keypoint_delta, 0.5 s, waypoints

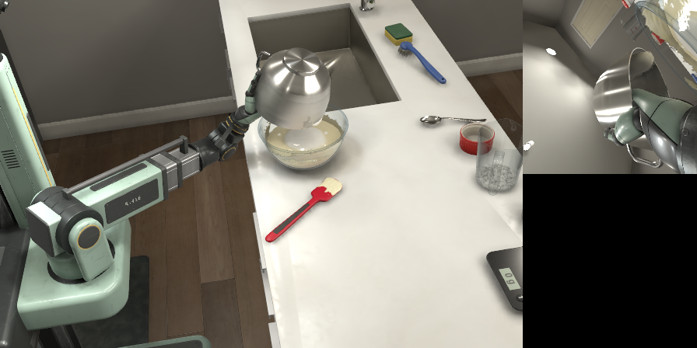R -87 883 1455, 8 -98 19, 100 7 -5, 1, tips 14 44 123, 17 59 124, 3 59 125, -12 56 118. Camera 1150, -6 64 77, 100 9 0

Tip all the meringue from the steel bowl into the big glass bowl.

R501479500501500500492499500t502525487i503479491m500495498r500497499
